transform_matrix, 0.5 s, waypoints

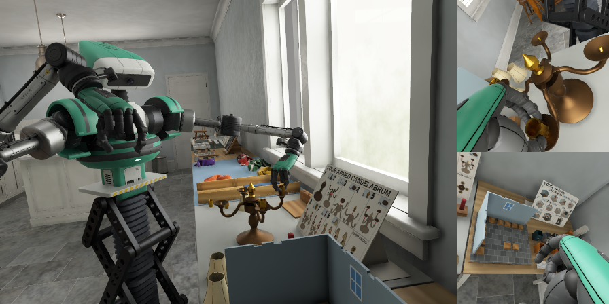R 436 -335 463, -1 0 -100, 98 18 -1, 40, tips 15 9 117, 15 85 118, 6 43 74, -10 40 66, -22 39 59. L 500 330 197, 1 0 -100, 39 92 0, 22, tips 16 -28 124, 24 -65 126, 6 -65 125, -10 -43 56, -22 -42 51. Base. Camera 957 -727 538, -54 83 -16, 84 54 -8
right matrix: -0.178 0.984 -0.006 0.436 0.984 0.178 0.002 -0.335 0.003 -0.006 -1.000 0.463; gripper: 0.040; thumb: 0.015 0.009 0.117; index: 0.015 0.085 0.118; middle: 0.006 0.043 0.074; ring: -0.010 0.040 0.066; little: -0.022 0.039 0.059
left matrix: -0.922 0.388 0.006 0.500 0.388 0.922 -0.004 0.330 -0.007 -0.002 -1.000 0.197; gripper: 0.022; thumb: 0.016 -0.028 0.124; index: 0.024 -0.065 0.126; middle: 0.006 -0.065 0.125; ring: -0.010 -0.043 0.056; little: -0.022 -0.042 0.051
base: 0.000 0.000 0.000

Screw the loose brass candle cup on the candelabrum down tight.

right matrix: -0.178 0.984 -0.007 0.436 0.984 0.178 0.003 -0.335 0.004 -0.006 -1.000 0.463; gripper: 0.041; index: 0.015 0.084 0.118; middle: 0.006 0.044 0.073; little: -0.021 0.039 0.059
left matrix: -0.618 0.786 0.002 0.501 0.786 0.618 0.003 0.329 0.001 0.004 -1.000 0.198; gripper: 0.024; thumb: 0.016 -0.026 0.124; index: 0.024 -0.066 0.126; middle: 0.006 -0.066 0.125
